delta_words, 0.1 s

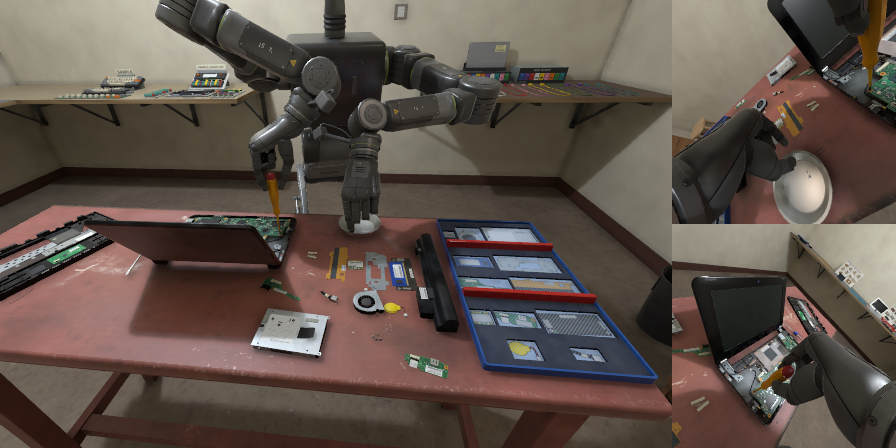R -138 261 565, -7 99 -9, -96 -10 -28, 8, tips 16 30 124, 16 61 126, 7 45 63, -10 43 56, -22 41 51. L 29 355 559, 0 100 0, 19 0 98, 9, tips 15 -30 125, 15 -64 126, 6 -43 75, -10 -40 66, -21 -39 60. Base. Camera 399, -1 54 84, 100 2 0

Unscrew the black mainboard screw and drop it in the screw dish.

R left 1 down 2 ccw 29 close 8t501509498i501490497m500500500r500499501l500500500 L left 1 away 1 tipaway 0 open 1t500500500i500500500m500500500r500501499l500500499 B500500500
